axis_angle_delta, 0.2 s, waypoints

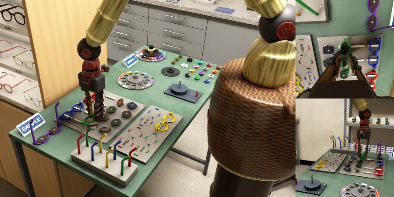R 654 -3 48, 0 -1 -100, 91 -42 0, 29. Base. Camera 379 920 754, 6 -83 -55, -100 -9 3

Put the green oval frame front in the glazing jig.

position: -5.1 2.5 0.0; rotation: 0.30 0.95 0.07 0.5; gripper: 2.3
base: 0.0 0.0 0.0
